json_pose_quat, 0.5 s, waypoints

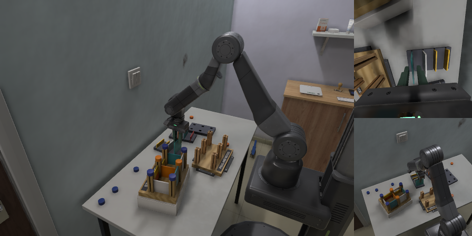R 565 -30 87, 0 0 -100, 100 -7 0, 20. Base. Camera 121 838 747, 41 -78 -47, -89 -46 1
{"arm": {"position": [0.565, -0.030, 0.087], "rotation": [0.001, -0.732, -0.681, 0.002], "gripper": 0.020}, "base": [0.000, 0.000, 0.000]}

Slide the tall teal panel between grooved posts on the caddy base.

{"arm": {"position": [0.565, -0.030, 0.078], "rotation": [0.000, -0.732, -0.681, 0.002]}}
